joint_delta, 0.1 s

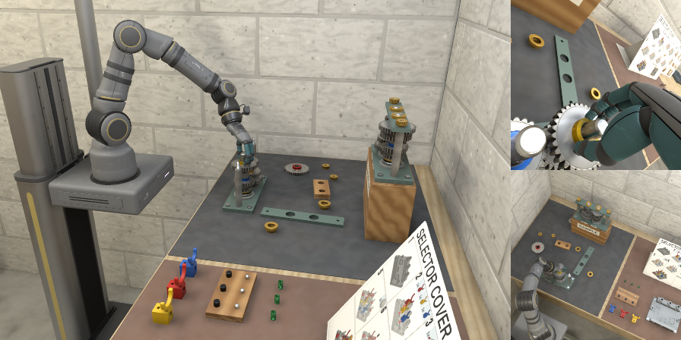R joints -58 15 -31 118 -40 48 103, 445 99 961, 0 -1 -100, 67 -75 0, 26, tips 13 20 104, 21 58 105, 6 59 105. Torso joints 555. Base. Camera 730 -1092 1478, -19 89 -41, 98 20 0

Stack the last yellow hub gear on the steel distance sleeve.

R502526501512494468524485t504535484i497479492m498482492
